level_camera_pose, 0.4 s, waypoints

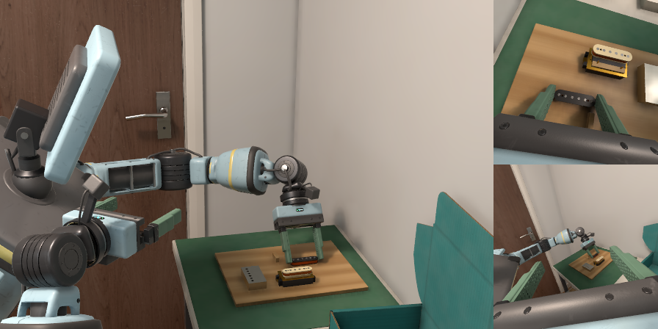R -161 420 920, 43 7 90, 90 -3 -43, 110. L 141 723 1334, 15 80 -58, -97 0 -24, 66. Camera 1552, 0 35 94, 100 -1 0
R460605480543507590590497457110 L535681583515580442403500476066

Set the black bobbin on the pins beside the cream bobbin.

L534671579515580442403500476060
